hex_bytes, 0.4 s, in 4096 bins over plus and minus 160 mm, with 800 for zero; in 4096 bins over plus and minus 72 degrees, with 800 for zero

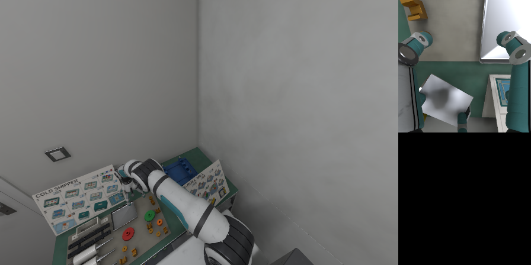R -469 933 512, 0 100 2, -94 -1 33, 149, tips 0 -82 146, 78 -26 147, 49 67 147, -53 64 146, -81 -19 146. Base. Camera 1033, 0 60 80, 100 0 0

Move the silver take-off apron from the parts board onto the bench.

7B781586480280276600C800800800800800800800800800800800800800800800800800800
